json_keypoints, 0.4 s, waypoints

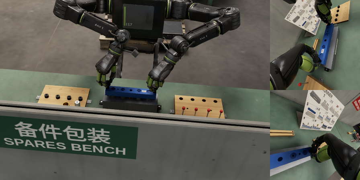R 504 -104 938, 0 0 -100, 77 -64 0, 20, tips 15 29 124, 25 64 125, 6 64 124, -10 42 56, -22 41 51. L 504 117 938, 1 1 -100, -68 74 0, 20, tips 17 -29 124, 24 -64 125, 6 -63 126, -10 -43 56, -22 -42 51. Base. Camera 1545 75 1869, -73 -3 -68, -8 100 4
{"right": {"points": [503.5, -103.0, 1057.9, 488.5, -90.8, 937.9, 518.9, -116.2, 938.0], "thumb": [15.0, 29.4, 123.9], "index": [24.6, 63.8, 125.3], "middle": [5.8, 64.2, 124.5], "ring": [-10.0, 42.2, 56.2], "little": [-21.7, 41.4, 51.0]}, "left": {"points": [502.8, 116.2, 1057.9, 490.1, 131.8, 938.0, 517.0, 102.6, 937.9], "thumb": [17.1, -28.8, 124.0], "index": [24.3, -63.9, 125.5], "middle": [6.1, -62.9, 125.5], "ring": [-9.7, -43.1, 55.7], "little": [-22.0, -41.6, 50.8]}, "base": [0.0, 0.0, 0.000]}

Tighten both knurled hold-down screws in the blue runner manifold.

{"right": {"points": [503.8, -101.2, 1057.9, 501.3, -89.4, 937.9, 505.7, -113.6, 938.0], "thumb": [19.1, 50.4, 116.9], "index": [21.6, 50.7, 121.3], "middle": [5.8, 56.2, 121.5], "ring": [-10.5, 41.6, 56.7], "little": [-21.0, 40.7, 51.7]}, "left": {"points": [504.2, 116.4, 1055.9, 503.0, 129.4, 936.0, 504.1, 105.0, 935.8], "thumb": [16.0, -45.4, 119.0], "index": [22.7, -54.0, 122.5], "middle": [5.9, -54.9, 122.5], "ring": [-9.8, -43.6, 55.4], "little": [-21.5, -41.3, 50.7]}, "base": [0.2, 0.2, 0.000]}
